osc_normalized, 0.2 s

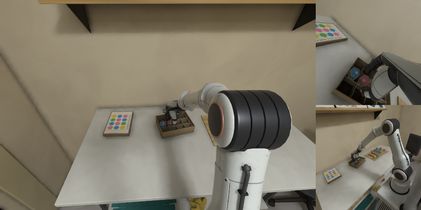R 695 33 70, 4 1 -100, 98 21 4, 53, tips 21 29 177, 33 104 178, 9 104 178, -14 57 93, -30 56 84. Base. Camera 29 152 699, 80 -4 -60, -5 -100 0

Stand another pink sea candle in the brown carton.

[0.008, -0.085, 0.106, 0.000, 0.000, 0.000, 0.22, 0.000, 0.000, 0.000, 0.000, 0.000, 0.000, 0.000, 0.000, 0.000, 0.000, 0.000, 0.000, 0.000, 0.000, 0.000, 0.000, 0.000, 0.000]
